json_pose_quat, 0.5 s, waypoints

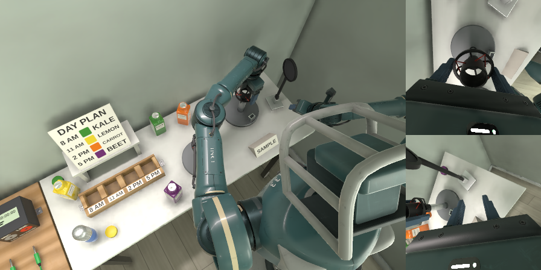R 422 -238 138, 58 -2 -82, -49 -81 -33, 41. L 547 -64 139, -1 0 -100, -95 -31 1, 83. Base. Camera 3 292 1040, 41 -14 -90, -28 -96 2
{"right": {"position": [0.422, -0.238, 0.138], "rotation": [0.085, -0.906, 0.295, -0.291], "gripper": 0.041}, "left": {"position": [0.547, -0.064, 0.139], "rotation": [0.003, 0.809, -0.588, -0.007], "gripper": 0.083}, "base": [0.000, 0.000, 0.000]}

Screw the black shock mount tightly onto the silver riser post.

{"right": {"position": [0.423, -0.238, 0.138]}, "left": {"position": [0.547, -0.065, 0.139], "rotation": [0.008, 0.524, -0.852, 0.000], "gripper": 0.081}}
